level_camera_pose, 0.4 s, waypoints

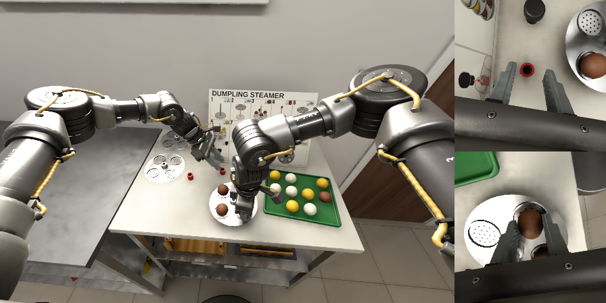R 55 534 278, 1 100 0, -21 0 -98, 33. L -32 520 468, 56 82 -13, -21 -1 -98, 38. Base. Camera 583, 0 70 71, 100 0 0
R514634320501600500479500402033 L492630367556582487479499402038 B500500500

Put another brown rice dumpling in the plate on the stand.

R514634320501600500479501402050
